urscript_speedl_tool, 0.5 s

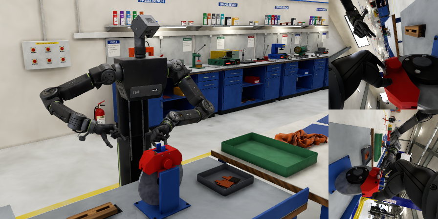R -215 475 1247, 64 57 -52, 70 -14 70, 40, tips 13 3 104, 12 76 105, 6 36 62, -8 34 55, -18 33 50. L -27 507 1282, 21 45 -87, 92 22 33, 22, tips 13 -15 105, 12 -61 105, 5 -36 62, -9 -34 55, -18 -33 50. Base. Camera 1526, 0 25 97, 100 2 0

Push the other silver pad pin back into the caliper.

speedl(in_tool([0.000, 0.000, 0.000, 0.00, 0.00, 0.00]), a=5) # right
rq_move(128) # right
set_thumb([0.000, 0.000, 0.000]) # right
set_index([0.000, 0.000, 0.000]) # right
set_middle([0.000, 0.000, 0.000]) # right
set_ring([0.000, 0.000, 0.000]) # right
set_little([0.000, 0.000, 0.000]) # right
speedl(in_tool([0.008, 0.077, -0.152, -0.20, 0.16, 0.01]), a=5) # left
rq_move(127) # left
set_thumb([-0.002, 0.011, 0.000]) # left
set_index([0.006, -0.021, 0.001]) # left
set_middle([0.000, 0.000, 0.000]) # left
set_ring([0.000, 0.000, 0.000]) # left
set_little([0.000, 0.000, 0.000]) # left
set_base([0.001, 0.000, 0.002])
